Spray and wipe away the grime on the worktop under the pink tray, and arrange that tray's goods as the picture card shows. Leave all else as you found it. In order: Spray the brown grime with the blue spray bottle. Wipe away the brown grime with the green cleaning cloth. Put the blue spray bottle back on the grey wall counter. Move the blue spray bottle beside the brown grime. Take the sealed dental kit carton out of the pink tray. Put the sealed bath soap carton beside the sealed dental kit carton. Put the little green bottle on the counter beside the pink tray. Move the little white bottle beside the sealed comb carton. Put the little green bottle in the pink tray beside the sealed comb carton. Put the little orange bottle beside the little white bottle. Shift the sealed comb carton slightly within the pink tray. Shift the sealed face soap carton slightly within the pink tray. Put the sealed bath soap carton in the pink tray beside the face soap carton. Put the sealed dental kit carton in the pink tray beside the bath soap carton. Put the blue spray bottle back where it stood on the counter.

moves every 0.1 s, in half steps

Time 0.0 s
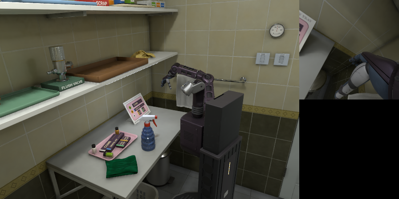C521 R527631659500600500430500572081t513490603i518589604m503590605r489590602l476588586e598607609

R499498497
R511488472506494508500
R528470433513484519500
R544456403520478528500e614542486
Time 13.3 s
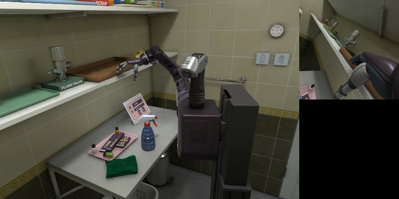C521 R464566510452587488416450479081t513490603i518589604m503590605r490591602l476588586e544583558

B483550576
B482551578
B482552579
R503498497 B484550577
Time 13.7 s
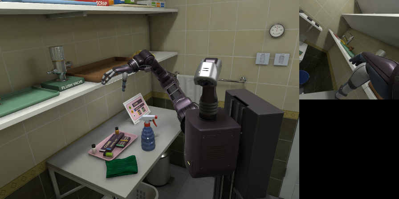C521 R455566464456587477423450460081t513490603i518589604m503590605r490591602l476588586e523583530

B485548573
B486544566
B487539559
B490532549
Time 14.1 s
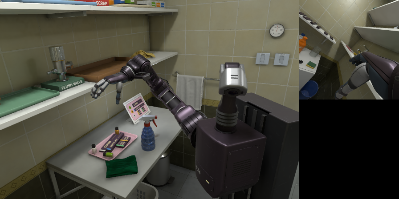C521 R457566426461587470432450447081t513490603i518589604m503590605r490591602l476588586e510583502

B493524537
B495517525
B498509514
hold
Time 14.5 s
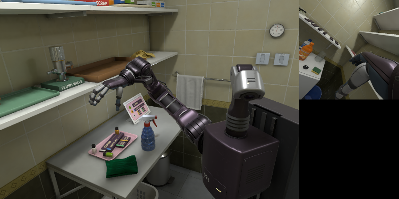C521 R459565413463587467435450442081t513490603i518589604m503590605r490591602l476588586e506583490

hold
hold
hold
hold
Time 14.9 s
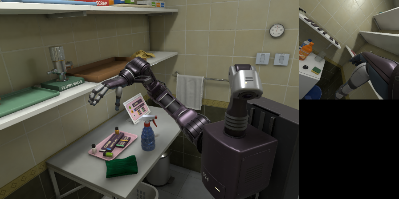C521 R458566414463587467435450442081t513490603i518589604m503590605r490591602l476588586e506583490

hold
hold
R501506498
R503538499
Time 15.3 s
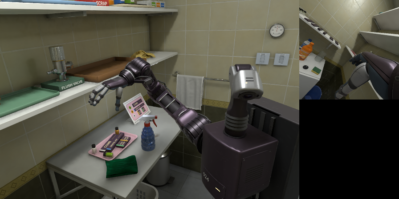C521 R459567414463587467435450442081t513490603i518589604m503590605r490591602l476588586e506583490

R504574501
R503594503
R504596501
R504596499
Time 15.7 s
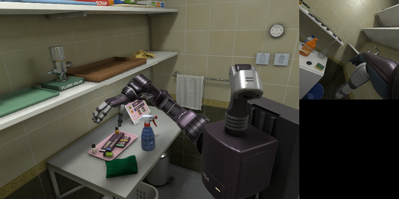C521 R459585415463587467435450442081t513490603i518589604m503590605r490591602l476588586e510595494

R506590500
R504558501
hold
R501502498
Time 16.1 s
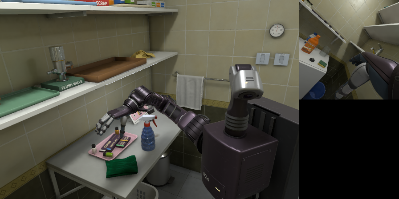C521 R460595415463587467435450442081t513490603i518589604m503590605r490591602l476588586e514603496

hold
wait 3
R499498496
hold
hold
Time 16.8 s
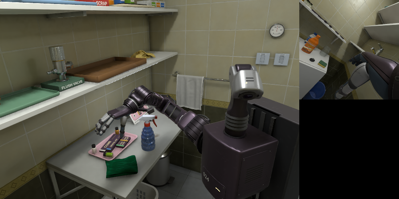C521 R460595415463587467435450442081t513490603i518589604m503590605r490591602l476588586e514602496

hold
B501501500
B508506500
B519515500
B529524500
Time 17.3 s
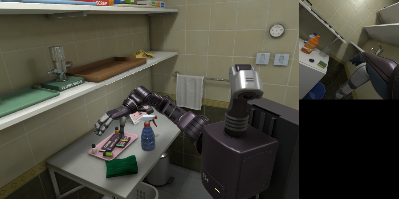C521 R458595413462586466435450443081t513490603i518589604m503590605r490591602l476588586e512602492

B532527501
B527523501
B515512500
hold
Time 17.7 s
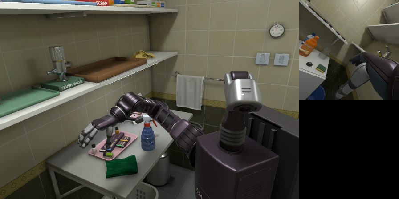C521 R449595396463587468435451442081t513490603i518589604m503590605r490591602l476588586e505603480

hold
hold
hold
hold
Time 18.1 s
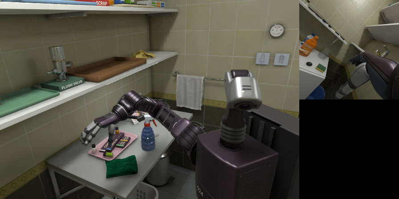C521 R451595399463587467435450442081t513490603i518589604m503590605r490591602l476588586e505602480

hold
hold
R498500499
R494492492501498504500
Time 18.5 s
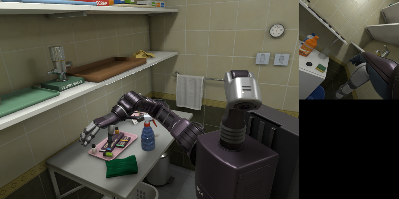C521 R451595399463587467435450442081t513490603i518589604m503590605r490591602l476588586e505602480

R493452477500492521500
R496408459498486539500
R506384449494480551500
R516382444492478552500
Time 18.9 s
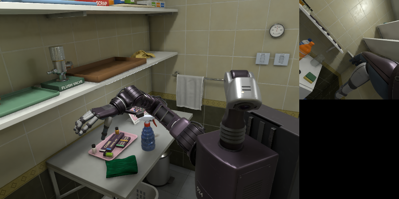C521 R449580392447576462453437438081t513490603i518589604m503590605r490591602l476588586e501596478

R527384443492476552500r500499500
R536384442490476549500
R546388443488474549500
R553392446487472548500e490456484
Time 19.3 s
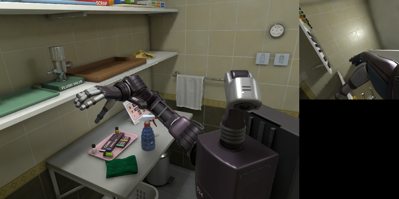C521 R456555381433552447489422438081t513490603i518589604m503590605r490590602l476588586e496586474

R562398451485470548500
R571398456483470547500
R579404465481470546500
R583406472478468543500
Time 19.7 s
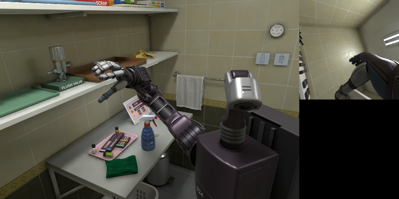C521 R470534372433522429527418449081t513490603i518589604m503590605r490590602l476588586e494578471

R588410482476468543500
R592414494471468543500
R596416508469466543500
R594422522466466540500
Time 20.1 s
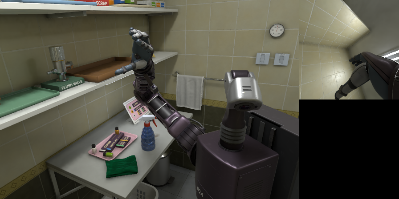C521 R486517370447493416557423470081t513490603i518589604m503590605r490590602l476588586e490576467

R590426540462466538500
R585430557456466538500
R577438575453468535500
R565446591450468532500
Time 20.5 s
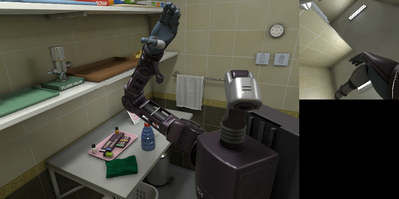C521 R508500381477455414580441510081t513490603i518589604m503590605r490590602l476588586e477581456

R552456605448470530500
R539466614448474525500
R526480622445476520500
R514492624444478518500
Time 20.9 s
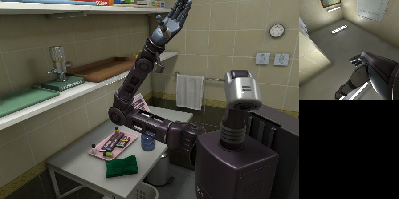C521 R517492405503425434584466542081t513490603i518589604m503590605r490590602l476588586e465588441

R499504626444480516500
R487512624446484512500
R480524622445486507500
R474534620446488506500
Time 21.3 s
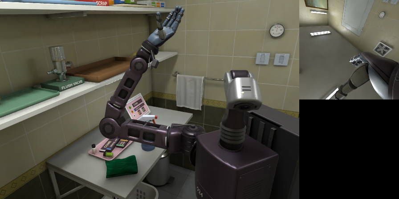C521 R516493429515409463581490558081t513490603i518589604m503590605r490590602l476588586e459594426

R465544615446490504500
R460550609449492502500
R459560602449494500500
R456568597450494499500
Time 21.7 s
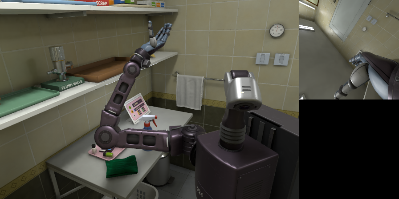C521 R508504456519402503577517562081t513490603i518589604m503590605r490590602l476588586e457598414

R454574590451496497500
R454580584451498495500
R454588576452500493500
R456594572452500491500
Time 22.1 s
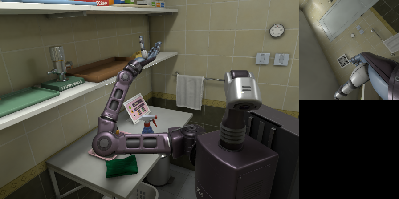C521 R498522475515408536577534554081t513490603i518589604m503590605r490590602l476588586e457601404

R459598562455502490500
R461604557456504488500
R463610551456506488500
R466614546454506485500
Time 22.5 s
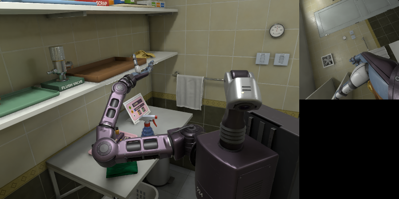C521 R490540487510420559581541542081t513490603i518589604m503590605r490590602l476588586e457605399

R471618539454508485500
R475620532457508484500
R482620524459510483500e504512480
R486624518458510480500
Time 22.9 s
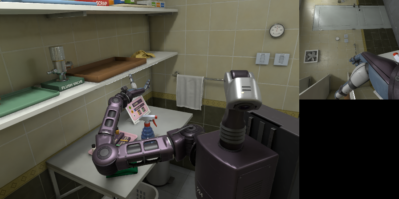C521 R483569496506444582589541522081t513490603i518589604m503590605r490590602l476588586e458609394

R492626512458512480500
R498618506462512481500
R501574503475508488500
R502530501
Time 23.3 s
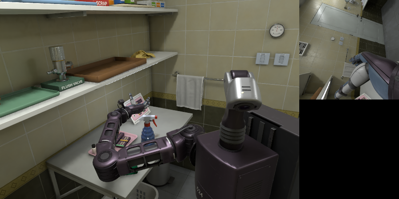C521 R482592498506465593595532506081t513490603i518589604m503590605r490590602l476588586e459612392

hold
hold
hold
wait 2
R505496497
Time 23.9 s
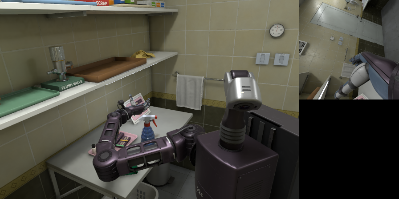C521 R482593498507466594595532505081t513490603i518589604m503590605r490590602l476588586e459612392

hold
hold
R503498499
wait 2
R508550496486506491500
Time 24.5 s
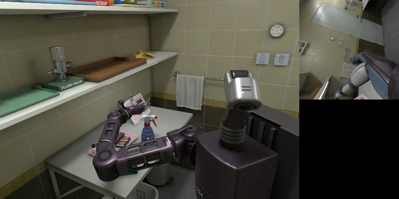C521 R482592498507466594595532505081t513490603i518589604m503590605r490590602l476588586e459612392

R513600492471512480500
R519626487462516473500
R527624481462518473500
R535622476463520471500
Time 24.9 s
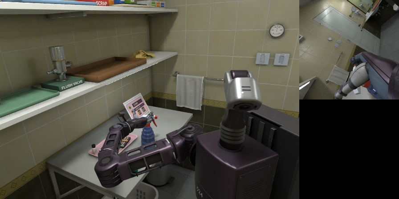C521 R485616496512486598598515490081t513490603i518589604m503590605r490590602l476588586e461618390

R538612472465518472500
R527570481478512482500
R511526491491504495500
hold
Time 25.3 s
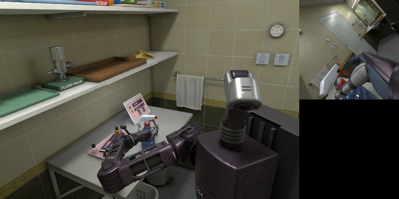C521 R491632493520499598598500480081t513490603i518589604m503590605r490590602l476588586e462623390

R503498499
hold
R506500508
R513502523
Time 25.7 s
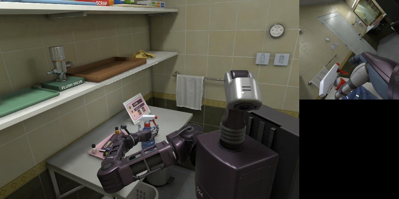C521 R491632493520500598598500480081t513490603i518589604m503590605r490590602l476588586e462623390

R519502540
R518500550e492502552
R515498551
R512498548
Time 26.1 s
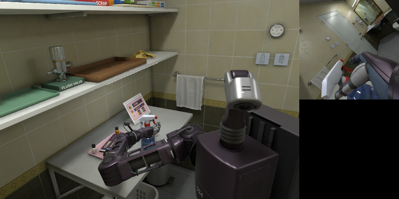C521 R494632503520500598598500480081t513490603i518589604m503590605r490590602l476588586e461624400

R509498537500500500500
R506498519
hold
hold
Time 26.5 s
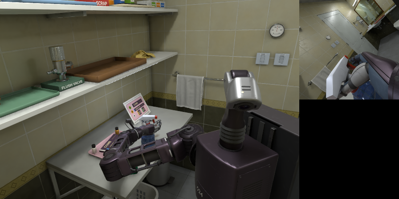C521 R495632508520500598598500480081t513490603i518589604m503590605r490590602l476588586e461624405

hold
hold
hold
R501500498
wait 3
Rt501505501i500501500l499495503
Rt502512503i501491503l497492504
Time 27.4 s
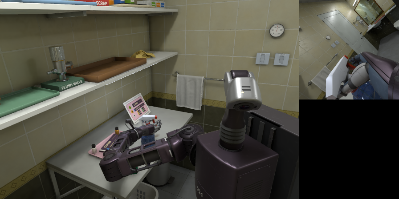C521 R495632508520500598598500480081t513490603i518589604m503590605r490590602l476588586e461625405

Rt503521504i502491503l498492504
Rt501519503i503491503l498492503
Rt500519501i501491502l498492503
Rt499519500i501491502l499492503
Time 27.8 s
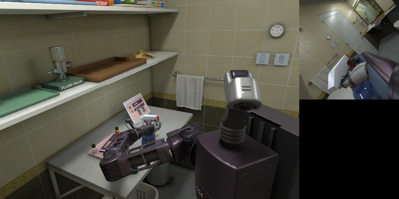C521 R495632508520500598598500480064t516509607i520580607m503590605r490590602l473576591e461624404

Rt498518499i501491501l499492502
Rt498517499i501491501l499491502
Rt497514499i500490502l500491501
Ri499489502l500491501
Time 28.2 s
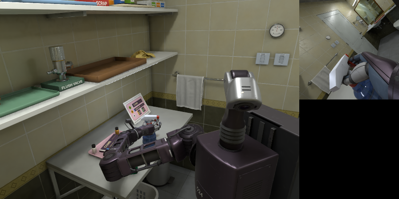C521 R495632508520500598598500480056t516517607i522580607m503590605r490590602l472566594e461624405

Rt499510499l501492500
hold
hold
hold
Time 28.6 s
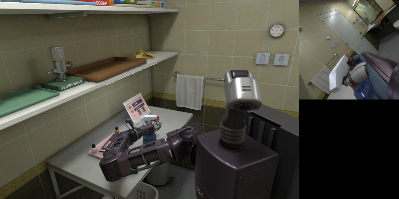C521 R495632508520500598598500480057t515515607i522580607m503590605r490590602l473558594e461624405

R501500498
hold
R503496499
R502478501
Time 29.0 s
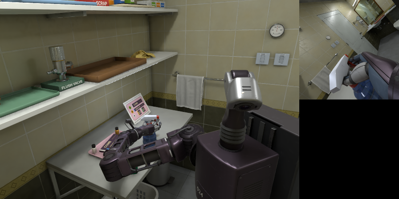C521 R495632508520500598598500480057t515515607i522580607m503590605r490590602l473558594e461624404

R503462499
R503466497
R503482497
R501494498
